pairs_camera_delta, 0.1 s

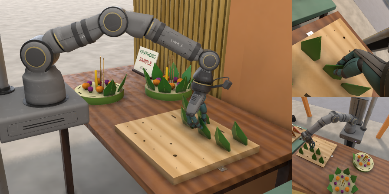R 183 91 1026, 35 78 52, -79 54 -29, 4, tips 12 30 105, 18 46 106, 3 47 105. Base. Camera 507, 0 -93 -36

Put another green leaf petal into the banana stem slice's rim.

position x=+0 y=-9 z=-4 grip=-4 thumb thumb_x=+1 thumb_y=+12 thumb_z=-4 index index_x=-1 index_y=-6 index_z=-2 middle middle_x=+0 middle_y=-2 middle_z=-1 | base forward=+0 left=+0 turn_left=+0.0
